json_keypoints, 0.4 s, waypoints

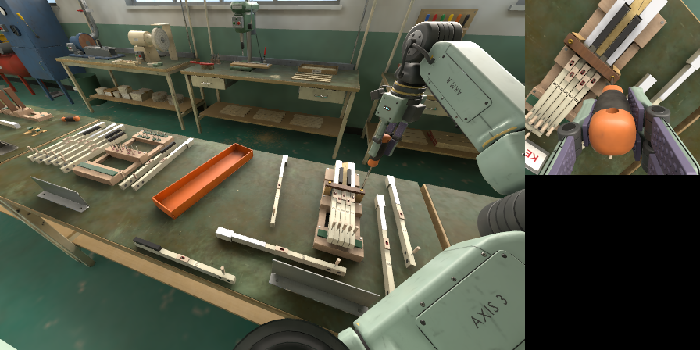R 780 -125 240, -1 0 -100, 67 -74 -1, 31. Base. Camera 235 29 539, 71 26 -66, 34 -94 0
{"arm": {"points": [780.3, -125.3, 359.7, 762.6, -106.2, 239.9, 796.5, -143.9, 239.6]}, "base": [0.0, 0.0, 0.000]}

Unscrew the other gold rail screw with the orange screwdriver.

{"arm": {"points": [775.2, -124.0, 357.8, 755.0, -126.3, 237.8, 795.8, -120.5, 237.9]}, "base": [0.0, -0.1, 0.000]}
